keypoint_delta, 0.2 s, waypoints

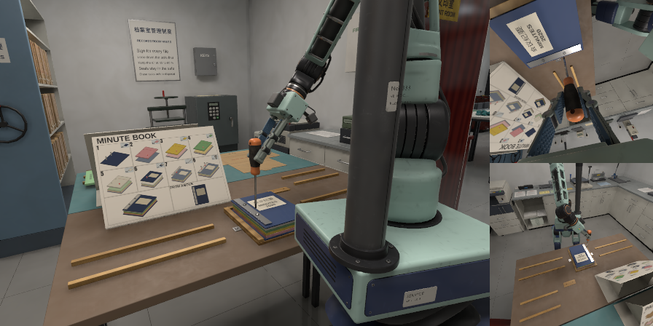R 30 179 742, -55 79 -27, 42 -2 -91, 31. Base. Camera 411, -1 27 96, 100 3 0

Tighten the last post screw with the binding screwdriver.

R480498531532499433516501496 B500500500
